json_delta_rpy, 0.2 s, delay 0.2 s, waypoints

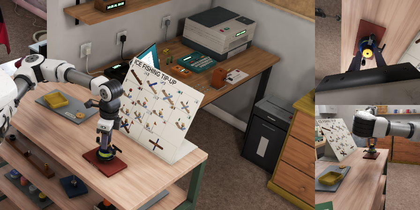R 603 -188 888, 0 0 -100, 89 46 0, 36. Camera -377 -1116 1959, 67 50 -55, 65 -75 13

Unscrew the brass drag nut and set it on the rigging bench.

{"arm": {"position": {"x": 0.6, "y": 0.6, "z": 0.2}, "rotation": {"roll": 0.0, "pitch": 0.0, "yaw": 0.1}, "grip": 0.18}}
